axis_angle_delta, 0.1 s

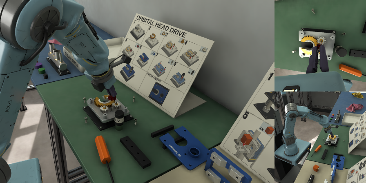R 447 216 103, 40 20 -90, 45 -89 0, 6. Base. Camera 221 -458 542, 37 77 -52, 92 -40 5

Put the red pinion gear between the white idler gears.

position: -0.4 -1.3 -1.8; rotation: -0.31 0.88 0.37 0.2; gripper: 0.0
base: 0.0 0.0 0.0
